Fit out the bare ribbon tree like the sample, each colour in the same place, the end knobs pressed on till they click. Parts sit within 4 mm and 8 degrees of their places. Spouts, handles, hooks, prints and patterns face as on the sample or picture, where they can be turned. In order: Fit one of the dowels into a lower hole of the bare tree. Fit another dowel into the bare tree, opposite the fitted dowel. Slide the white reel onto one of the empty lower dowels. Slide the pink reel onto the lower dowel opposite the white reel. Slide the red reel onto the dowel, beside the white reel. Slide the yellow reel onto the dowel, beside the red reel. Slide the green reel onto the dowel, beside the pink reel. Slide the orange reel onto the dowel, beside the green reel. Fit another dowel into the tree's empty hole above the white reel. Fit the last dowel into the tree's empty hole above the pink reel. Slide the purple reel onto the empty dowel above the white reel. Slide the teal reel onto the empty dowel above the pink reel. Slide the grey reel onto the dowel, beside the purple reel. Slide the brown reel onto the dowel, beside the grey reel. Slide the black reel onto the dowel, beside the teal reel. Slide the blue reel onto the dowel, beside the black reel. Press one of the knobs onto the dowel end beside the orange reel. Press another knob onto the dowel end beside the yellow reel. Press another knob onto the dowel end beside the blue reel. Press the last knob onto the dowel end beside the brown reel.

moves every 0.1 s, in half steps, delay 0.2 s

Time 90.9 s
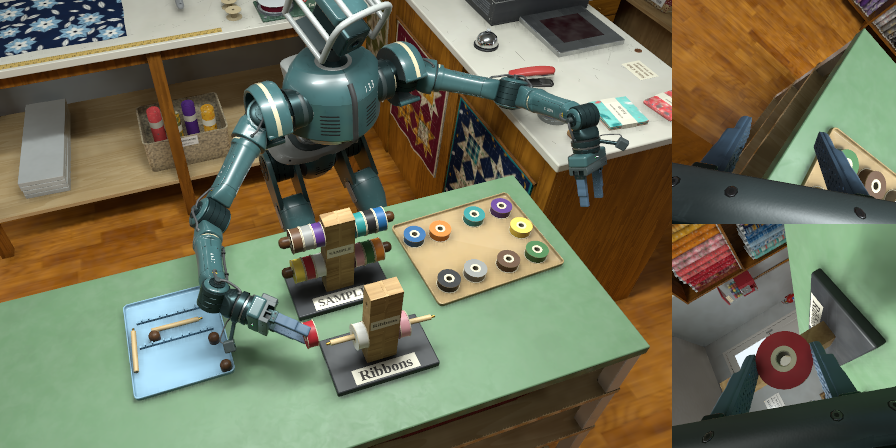C547 R485776427592523467488594532056e420779518 L664779530520584450428478434068e627759624

R522504487
R520502498
R521500504
R521502509
R520500507
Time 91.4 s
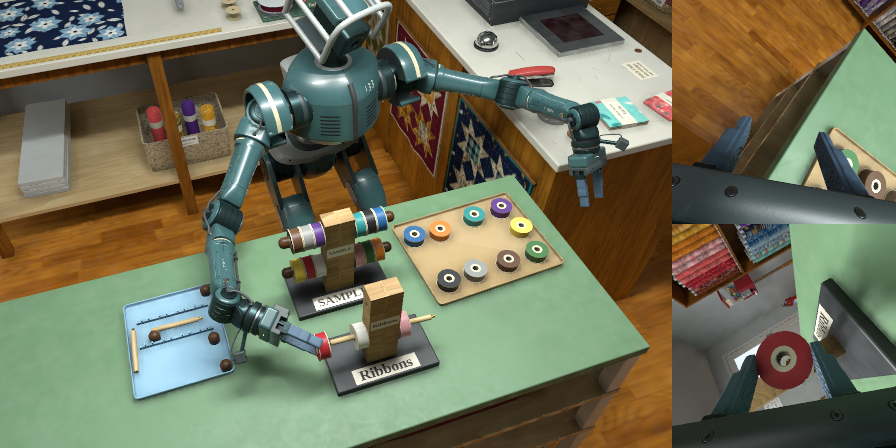C547 R491777422591523466488594532056e429776514 L664779530520584450428478434068e627759624

R515498505
R511498503
hold
hold
hold
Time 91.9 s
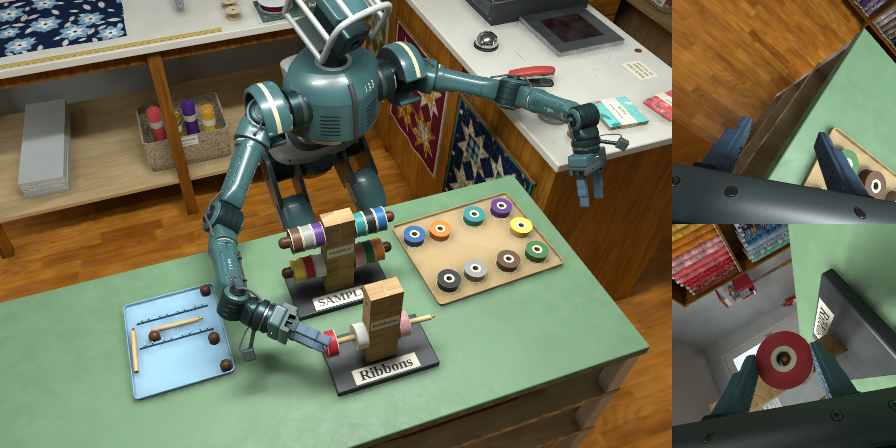C547 R495778424591524466487594532056e429778514 L664779530520584450428478434068e627759624

R509500504
R518500508
R533504513
R543504514
R543504514
R535504512
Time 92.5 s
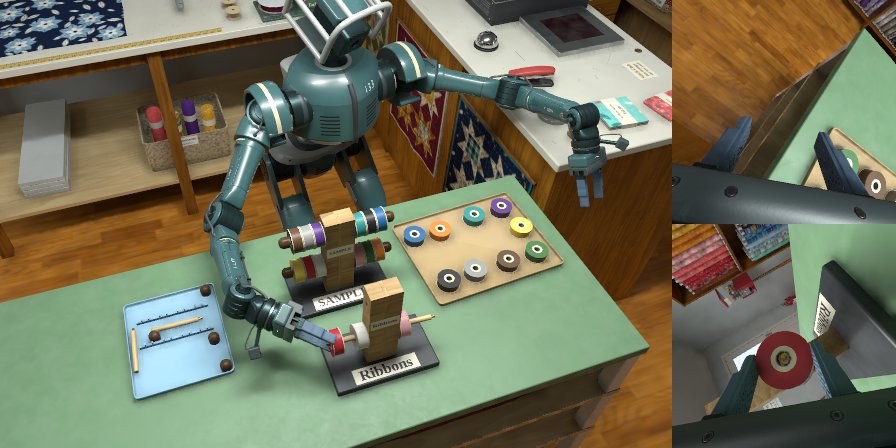C547 R499778425591523466488594532056e430779515 L664779530520584450428478434068e627759624

R522504510
R516502507
hold
hold
hold
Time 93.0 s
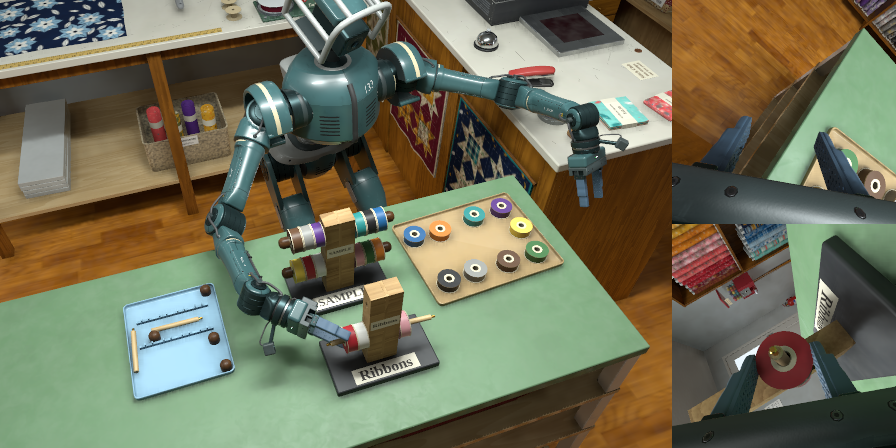C547 R505778427591523465489594533056e430781515 L664779530520584450428478434068e627759623

R513500506
R510500506
R507500505
R504500502
R501500502
R501500502499496503513
hold
R500500500500500500500
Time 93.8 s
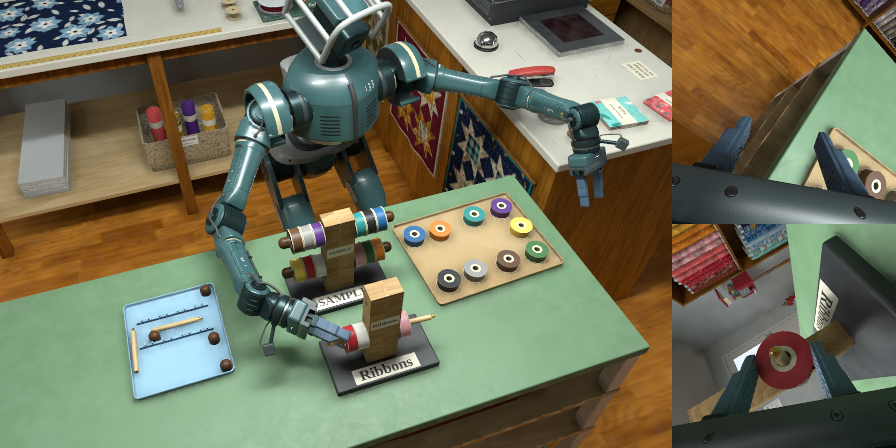C547 R505778427591523466488594532056e431781515 L664779530520584450428478434068e627759624

hold
hold
R492498502
R483496507
R468490512500498500500 L501498502
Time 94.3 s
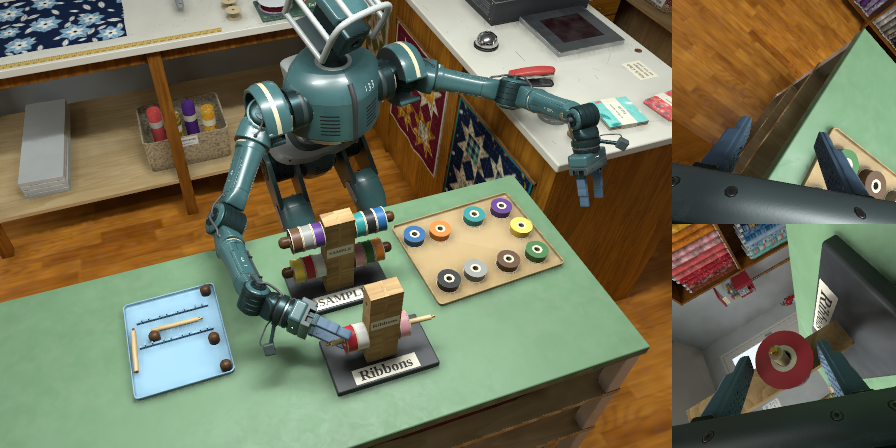C547 R505778427591524466488594532069e431780515 L664779530520584450428478434068e627759624

R455480519499498503500 L504494507503500501500
R459466524495494507500 L516482523504500502500
R474448527493488511500 L528468539505502501500
R497432527489482518500 L543454558505502501500
R516424528487478521500 L552444569505502501500
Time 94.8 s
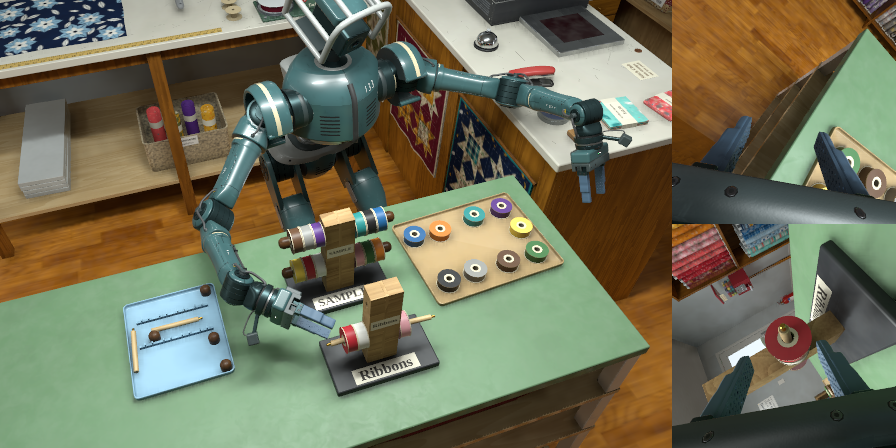C547 R496771432591527470482594529069e422777517 L667775535519586452428479434068e627757625

R529424530485476525500 L552444574
R535428533486476527500 L547450570
R542434536484478528500 L536464553
R545442538483480526500 L525476534
R551450540483480526500 L512488516499500498500
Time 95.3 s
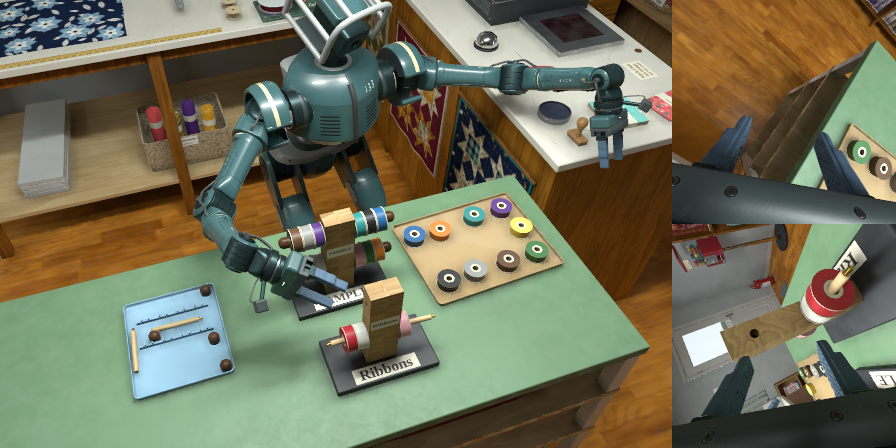C547 R502753440589543483459590512069e426765512 L679763551518587454428480434068e628751629

R556456541483480526500e549456485
R564464546480480525500e549462488
R568474549480482525500e548466491
R570480549479482524500
R574486552478482522500
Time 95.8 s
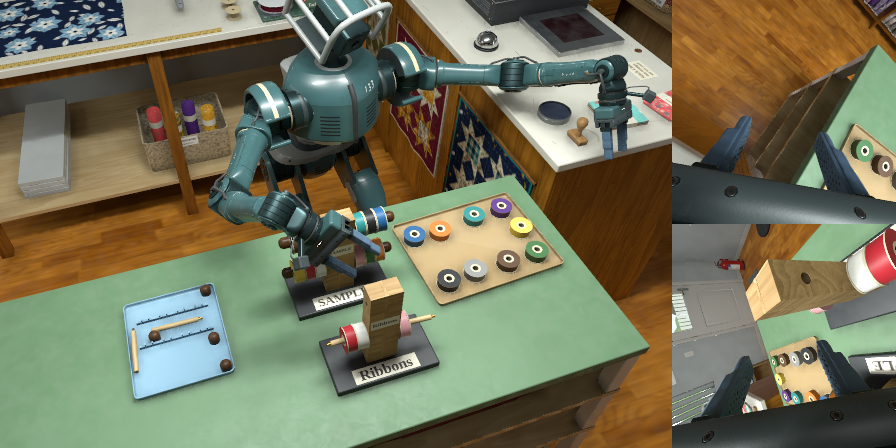C547 R517742451579561489438578488069e438753507 L681761555519586453428480434068e628749631

R579496552478484522500
R582502554480484521500
R584508557479484519500
R584514557477484516500
R583520556478484513500
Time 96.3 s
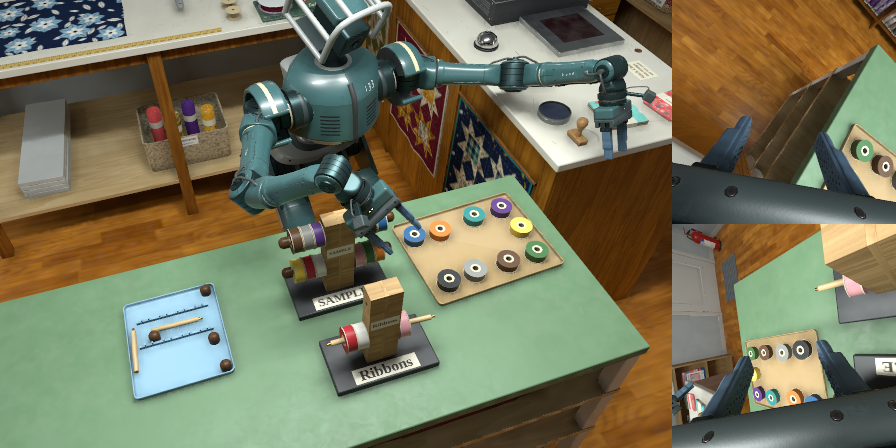C547 R540740467565575487427557462069e454744507 L681761554519587454428480434068e628749631

R586526556478484513500
R586530556479486512500
R586534556478484510500
R583536556479484508500
R583540556478484506500
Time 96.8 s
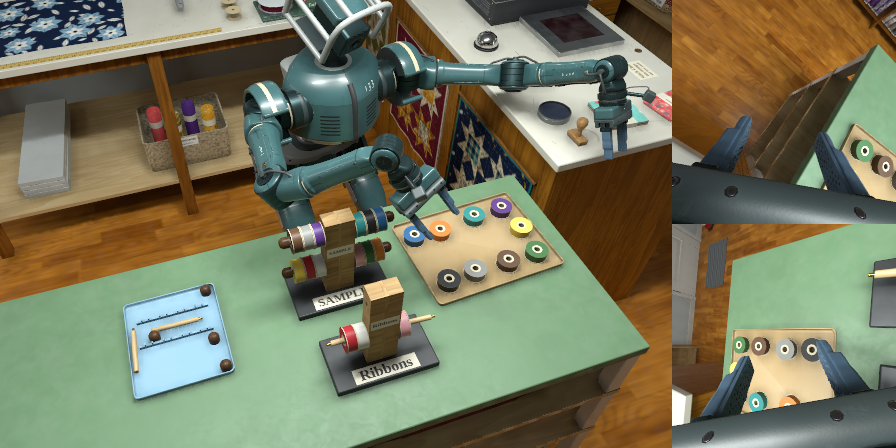C547 R563747482558579480429538441069e469743509 L681760554519587454428480434068e628749631

R583544556480484505500
R582546557479482503500
R579548556480482502500
R578552559480480502500
R577554557481480499500
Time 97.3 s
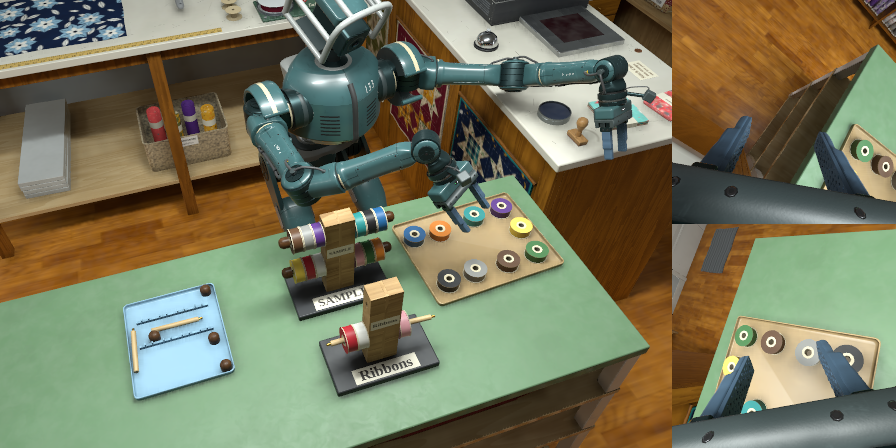C547 R585759497558577473438521425069e484746514 L681760554519587454428480434068e628749631

R575556558482478497500
R573556557484476496500
R571560558484476496500
R569560559484476496500
R565562560485474495500
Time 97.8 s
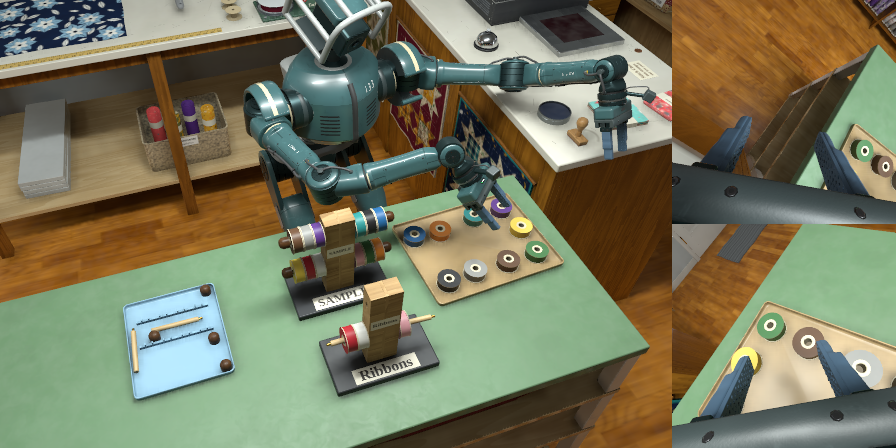C547 R603773511564572474453510412069e494751520 L681760554519587454428480434068e628749631

R558562556489472493500
R551556551491474492500
R537542539492480493500
R524526525495486496500
R510512510
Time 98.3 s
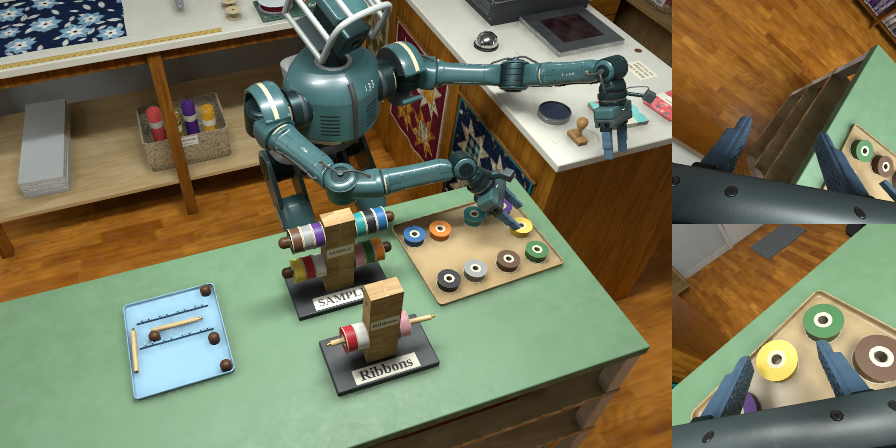C547 R620789526574565483477500403069e505761530 L681761554519587454428480434068e628749631

R502504503500498500500
hold
hold
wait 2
R499500498
hold
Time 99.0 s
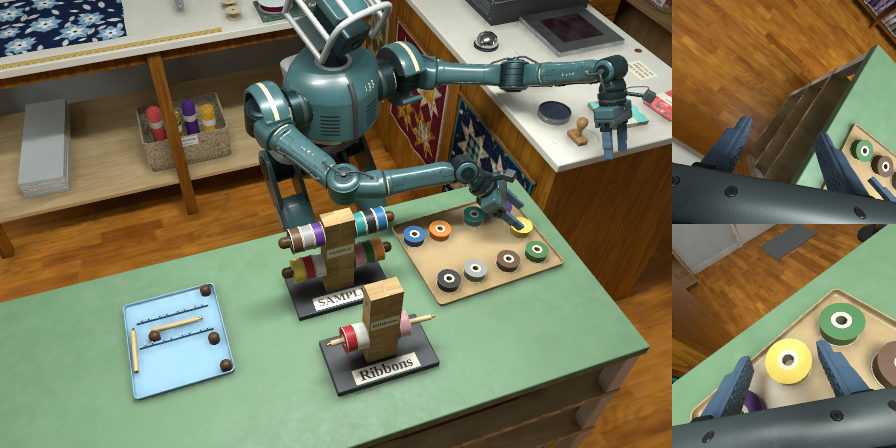C547 R621791528575564484480500402069e505762531 L681760554519586453428480434068e628749631

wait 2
R503504498
R508512498
R511520498
R511528498
R506530499
R503528498
